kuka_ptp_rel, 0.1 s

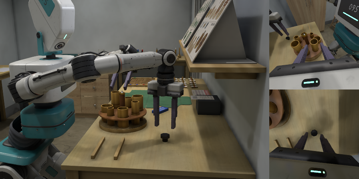R joints 111 23 -108 60 -69 92 -36, 585 -192 71, 0 0 -100, 94 -34 0, 56. L joints 94 64 -78 115 -40 67 -52, 361 89 156, -14 -81 -57, -98 17 0, 57. Torso joints 193. Base. Camera 579 -1248 458, -10 97 -23, 99 10 -2

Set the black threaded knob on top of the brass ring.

R: PTP_REL {A1 -0.84, A2 0.29, A3 -0.18, A4 0.78, A5 -0.48, A6 -1.05, A7 0.40}
